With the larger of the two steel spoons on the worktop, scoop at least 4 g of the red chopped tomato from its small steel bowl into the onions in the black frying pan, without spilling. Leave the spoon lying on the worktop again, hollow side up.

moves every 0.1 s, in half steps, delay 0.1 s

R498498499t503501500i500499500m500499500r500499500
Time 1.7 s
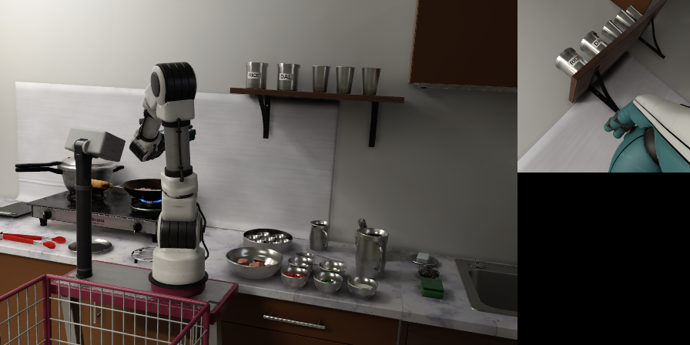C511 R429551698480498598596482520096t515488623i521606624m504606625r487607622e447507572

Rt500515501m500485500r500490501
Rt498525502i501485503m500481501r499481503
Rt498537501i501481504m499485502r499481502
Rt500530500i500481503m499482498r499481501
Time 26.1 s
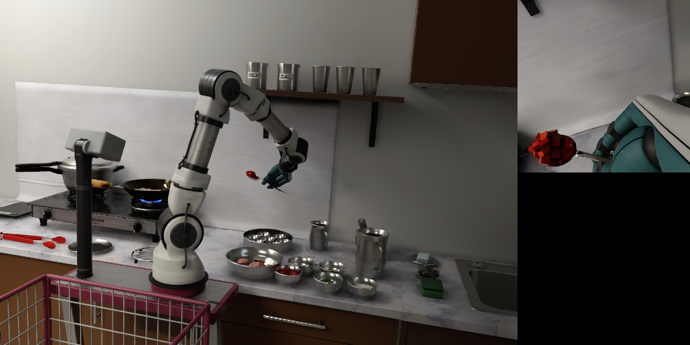C511 R510592702428563529554525580000t516543622i522556626m505533590r490542610e474508605

R421470575500500497500
R416474572500500497500
R413480569500498497500
R408488566
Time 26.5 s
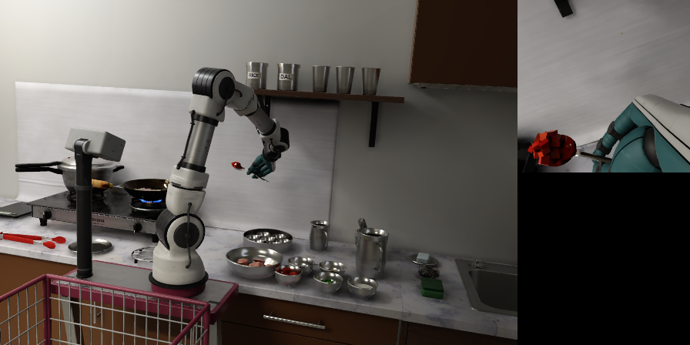C511 R494588717428564528554525581000t516543622i522556626m505533590r490542610e469508607

R406492562500500497500
R405496556498500496500
R401498551
R400504547498498496500
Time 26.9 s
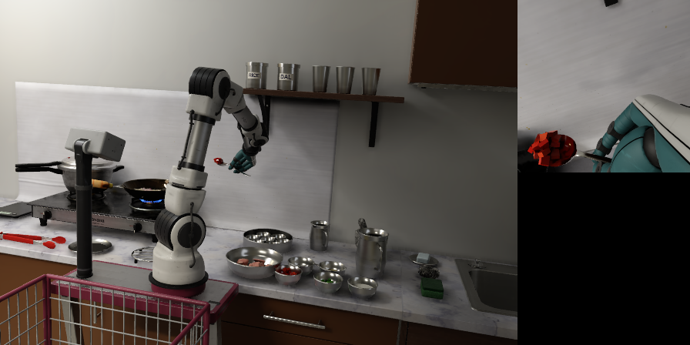C511 R474587729430566526554525581000t516543622i522556626m505533590r490542610e467508610

R398508543
R400510540498500496500
R401514535498500496500
R400516533498498496500
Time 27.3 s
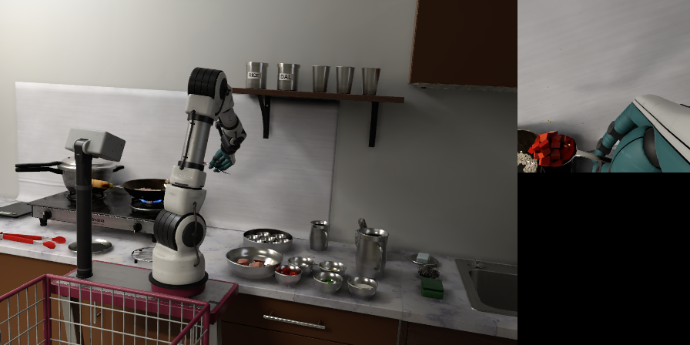C511 R454590738431568524554525580000t516543622i522556626m505533590r490542610e464509615

R399518531498498496500
R401516528
R398516529498498496500
R403518529
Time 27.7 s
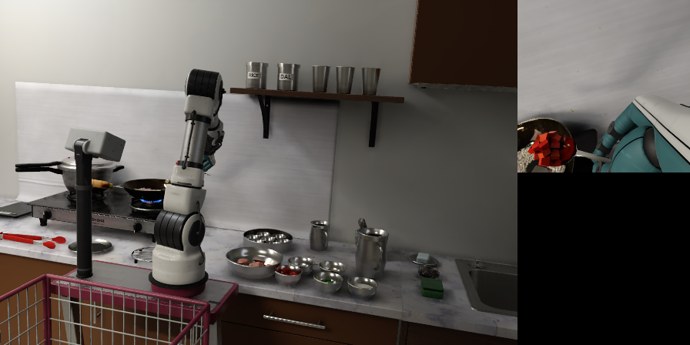C511 R434594744433570522553525581000t516544622i522556626m505533590r490542610e460510623

R402518531498498496500
R404518531498500496500
R403516529498500496500
R404518528491502498500
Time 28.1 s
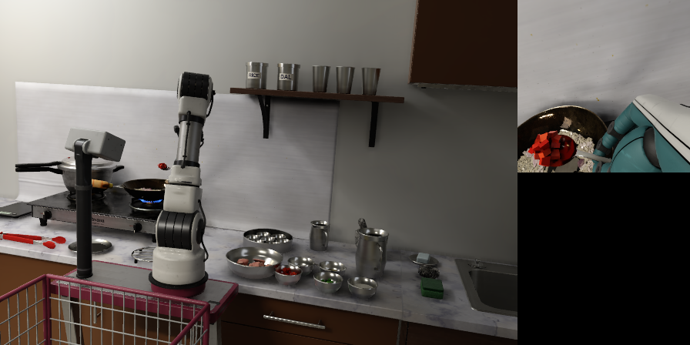C511 R417598750434572521553525581000t516544622i522556626m505533590r490542610e450513632

R412516524484506501500
R427514517476510502500e450524543
R442510511469514504500e462524541
R460508507467516508500
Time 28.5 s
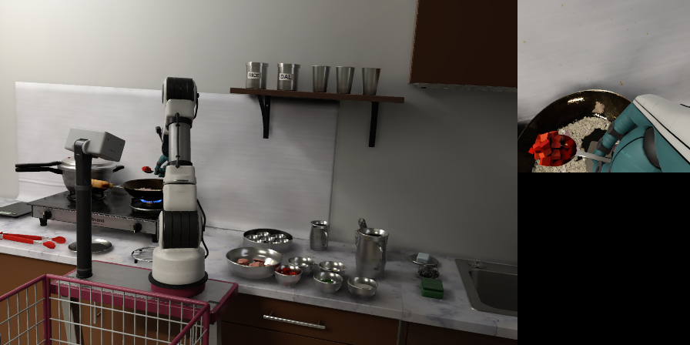C511 R399602754435575513558538572000t516544622i522556626m505533590r490542610e439517640

R466506505466518509500
R476504502467518510500
R480504500467518510500
R484504501468520513500
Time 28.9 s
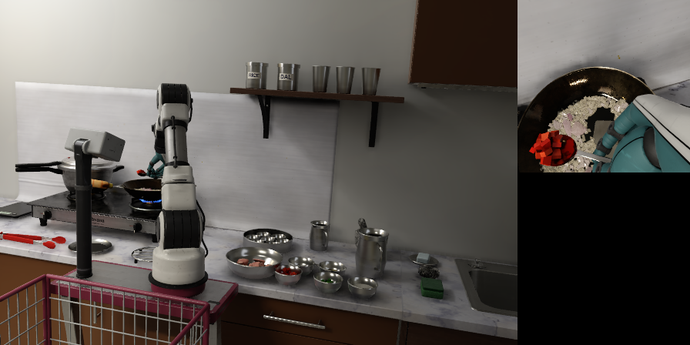C511 R394604755431573505562555556000t516544622i522556626m505533590r490542610e435522647

R484504501468522513500
R486504502469522514500
R487504500470520513500
R487504500472520514500
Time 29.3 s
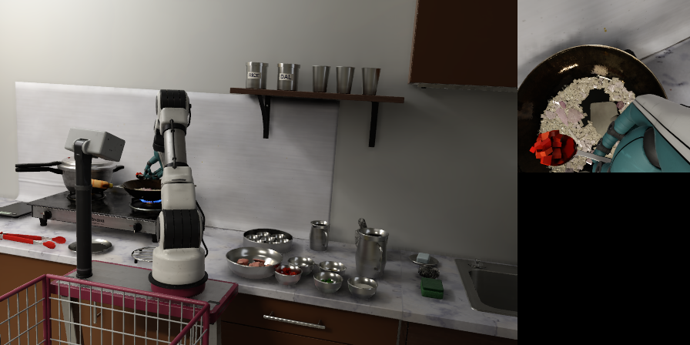C511 R391605755425566500563571531000t516544622i522556626m505533590r490542610e433527655

R487504500472522514500
R489504502472524517500
R490504503473522520500
R492504501474522521500
